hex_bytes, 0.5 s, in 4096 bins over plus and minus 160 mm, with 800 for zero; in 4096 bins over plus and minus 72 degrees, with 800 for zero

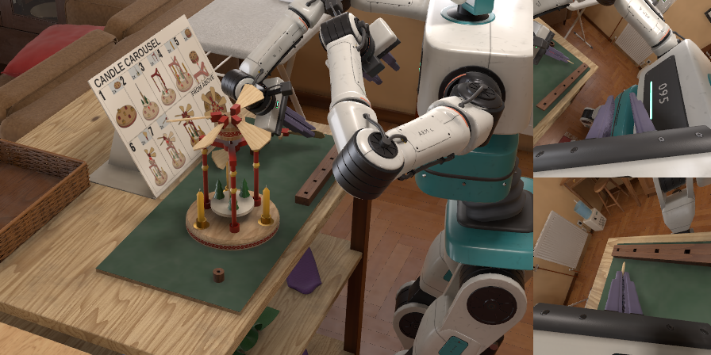R 103 1043 1864, 63 66 40, -18 63 -75, 2. L 233 751 1584, 40 59 69, 76 -64 11, 32. Base. Camera 1109, 0 53 85, 100 0 0

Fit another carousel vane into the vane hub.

87480562769B96DA25FFFA076839449F1762AEEA89800800800
